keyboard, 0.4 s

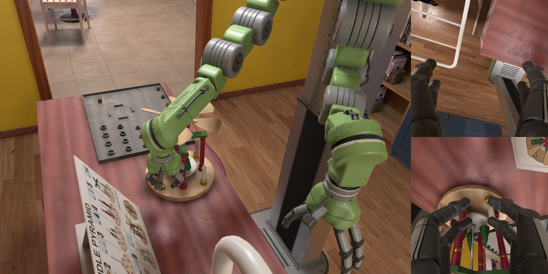R -83 761 777, 2 94 35, -100 -1 7, 26, tips 19 -21 146, 18 21 147, -18 21 147, -18 -20 147. L 258 601 446, 0 100 -1, -62 0 78, 126, tips 18 74 147, 18 -74 147, -18 -74 147, -18 74 147. Base. Camera 879, 3 61 79, 100 -4 0

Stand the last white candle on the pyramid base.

R> d54 r5 s37 x1
